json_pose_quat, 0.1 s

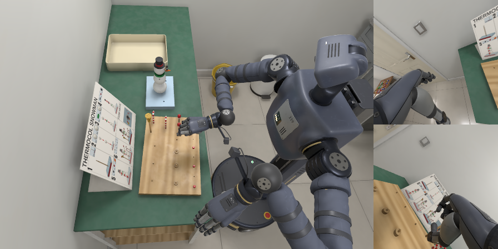R 511 -75 144, 66 -11 -74, 73 33 60, 17, tips 17 25 106, 18 69 108, 6 44 74, -10 40 66, -22 39 59. L 462 316 349, 0 0 -100, -92 -38 0, 96, tips 15 12 123, 21 -106 124, 4 -106 125, -13 -107 122, -28 -104 102. Base. Camera 619 469 1090, -12 -53 -84, -99 11 7
{"right": {"position": [0.511, -0.075, 0.144], "rotation": [0.320, 0.557, 0.749, 0.164], "gripper": 0.017, "thumb": [0.017, 0.025, 0.106], "index": [0.018, 0.069, 0.108], "middle": [0.006, 0.044, 0.074], "ring": [-0.010, 0.040, 0.066], "little": [-0.022, 0.039, 0.059]}, "left": {"position": [0.462, 0.316, 0.349], "rotation": [0.002, 0.831, -0.557, 0.000], "gripper": 0.096, "thumb": [0.015, 0.012, 0.123], "index": [0.021, -0.106, 0.124], "middle": [0.004, -0.106, 0.125], "ring": [-0.013, -0.107, 0.122], "little": [-0.028, -0.104, 0.102]}, "base": [0.000, 0.000, 0.000]}

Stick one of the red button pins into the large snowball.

{"right": {"position": [0.509, -0.036, 0.134], "rotation": [0.302, 0.519, 0.792, 0.113], "thumb": [0.017, 0.024, 0.107]}}
